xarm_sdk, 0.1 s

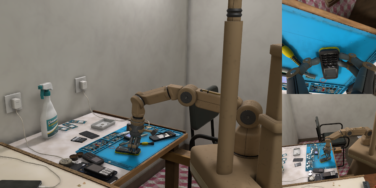R 310 382 16, 3 9 -100, -90 44 1, 39, tips 0 -27 108, 10 27 109, -10 25 109. Camera -961 580 614, 95 -17 -26, -18 -98 -1
arm.set_servo_cartesian([310.5, 382.3, 16.1, 179.2, 5.3, -116.4])
arm.set_gripper_position(309)
arm.move_thumb(0.0, -26.7, 108.2)
arm.move_index(9.7, 27.1, 109.3)
arm.move_middle(-9.7, 25.4, 109.2)

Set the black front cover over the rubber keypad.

arm.set_servo_cartesian([310.4, 382.7, 18.8, 179.3, 5.3, -116.4])
arm.set_gripper_position(190)
arm.move_thumb(0.0, -19.9, 106.2)
arm.move_index(9.7, 21.7, 107.6)
arm.move_middle(-9.7, 20.6, 107.5)
